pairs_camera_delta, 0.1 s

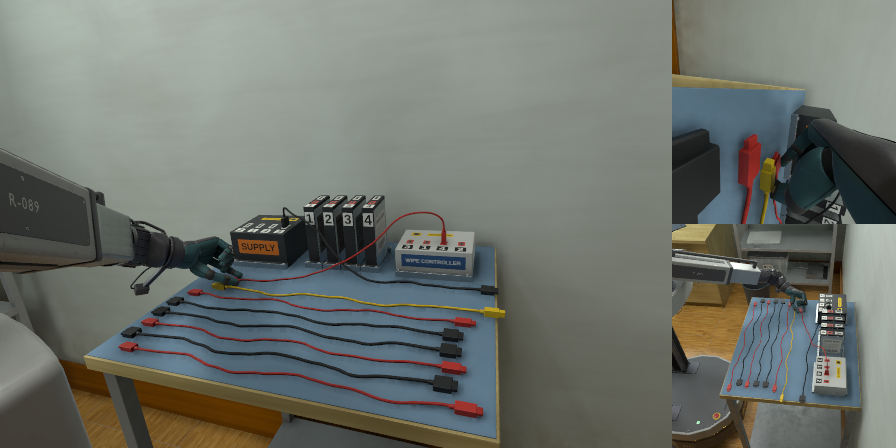R -227 119 896, 85 50 15, 2 -31 95, 6, tips 15 30 122, 15 65 123, 6 37 87, -9 32 79, -18 33 70. Base. Camera 386, -9 -95 -31

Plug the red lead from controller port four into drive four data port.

position x=-10 y=+5 z=+2 rotation rx=+0.0 ry=+0.1 rz=-0.1 grip=-1 thumb thumb_x=+0 thumb_y=+0 thumb_z=+0 index index_x=+0 index_y=+0 index_z=+0 middle middle_x=+0 middle_y=+0 middle_z=+0 ring ring_x=+0 ring_y=+0 ring_z=+0 little little_x=+0 little_y=-1 little_z=+0 | base forward=+0 left=+0 turn_left=+0.0
